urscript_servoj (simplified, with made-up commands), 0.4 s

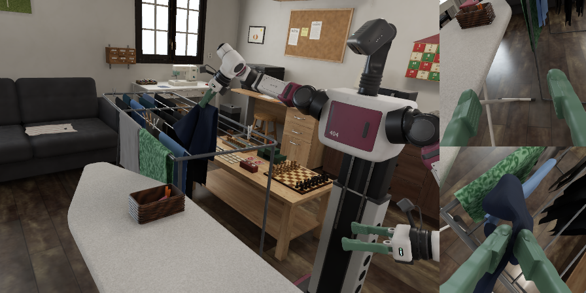R joints 30 94 104 -113 111 71, 379 -487 1159, 23 -51 -83, -88 -48 5, 5. L joints 9 44 84 -67 79 -82, 423 228 989, 24 -91 -34, -97 -26 0, 71. Torso joints 772. Camera 1081 482 1413, -60 -72 -34, -79 61 8
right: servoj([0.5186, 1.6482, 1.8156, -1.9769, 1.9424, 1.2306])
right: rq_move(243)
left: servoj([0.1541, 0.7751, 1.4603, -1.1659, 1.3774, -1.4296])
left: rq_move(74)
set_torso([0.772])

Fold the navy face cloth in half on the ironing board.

right: servoj([0.7713, 1.5096, 1.9709, -1.8258, 1.9433, 0.9641])
right: rq_move(242)
left: servoj([0.1532, 0.7761, 1.4602, -1.1645, 1.3773, -1.4306])
